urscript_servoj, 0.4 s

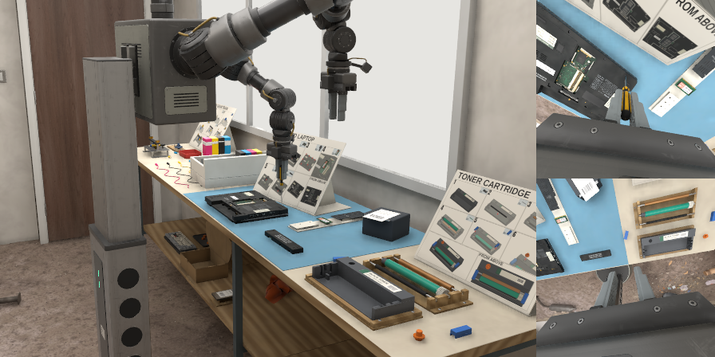R joints 128 40 -124 123 -69 20 -12, 448 -291 1242, 0 0 -100, -1 -100 0, 30. L joints 84 19 -119 78 -58 0 -7, 555 199 953, 0 0 -100, 38 -93 0, 14. Torso joints 931. Base. Camera -498 -1609 1457, 47 85 -24, 88 -48 0
servoj([2.2363, 0.6999, -2.1559, 2.1443, -1.1985, 0.3465, -0.2043]) # right
rq_move(186) # right
servoj([1.4603, 0.3263, -2.0827, 1.3660, -1.0180, 0.0014, -0.1145]) # left
rq_move(224) # left
set_torso([0.931])
set_base([0.000, 0.000, 0.0000])

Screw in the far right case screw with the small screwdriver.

servoj([2.2348, 0.6977, -2.1565, 2.1391, -1.1985, 0.3479, -0.2074]) # right
servoj([1.4720, 0.3295, -2.1153, 1.3769, -0.9809, 0.0123, -0.3006]) # left
rq_move(255) # left
set_base([0.000, 0.000, -0.0002])
